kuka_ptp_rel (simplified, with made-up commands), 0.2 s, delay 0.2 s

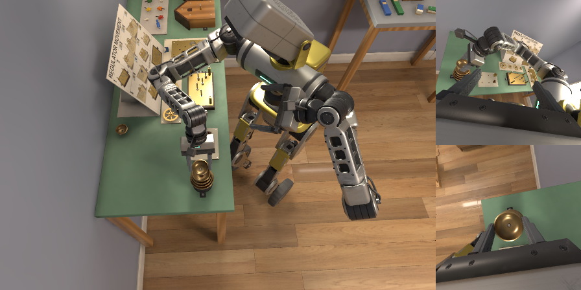R joints 69 26 -65 112 -114 89 28, 438 -9 162, 27 32 -91, 76 -65 0, 57. L joints 72 50 -16 144 -69 76 46, 249 68 406, 23 -85 -47, -84 -42 34, 110. Torso joints 411. Base. Camera 689 332 1118, -33 -33 -88, -70 72 -1

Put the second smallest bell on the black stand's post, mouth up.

R: PTP_REL {A1 -1.54, A2 0.22, A3 -1.12, A4 -0.18, A5 -1.75, A6 -1.53, A7 -0.26}
R: GRIP(47.2)
L: PTP_REL {A1 -0.06, A2 0.05, A3 0.10, A4 0.03, A5 0.06, A6 -0.01, A7 -0.02}
